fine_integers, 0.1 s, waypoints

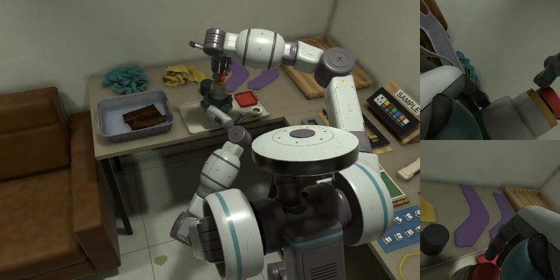R 861 -24 1036, 0 2 -100, 71 -70 -2, 49, tips 22 23 153, 30 93 155, 6 92 154. L 845 -19 919, 92 -40 0, -40 -92 -2, 78, tips 26 -10 154, 31 -109 155, 6 -108 154. Base. Camera -271 370 1890, 65 -20 -73, -28 -96 2
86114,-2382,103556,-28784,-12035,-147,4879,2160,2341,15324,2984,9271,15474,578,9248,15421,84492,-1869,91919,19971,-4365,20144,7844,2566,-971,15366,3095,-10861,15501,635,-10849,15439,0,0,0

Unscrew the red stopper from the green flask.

86306,-2438,103556,-30431,-7682,-84,4144,2148,2642,15322,2989,8714,15474,578,8779,15423,84655,-1945,91150,20030,-4173,19864,6396,2557,-6002,14273,2932,-7629,15137,580,-9005,15152,-11,-29,5
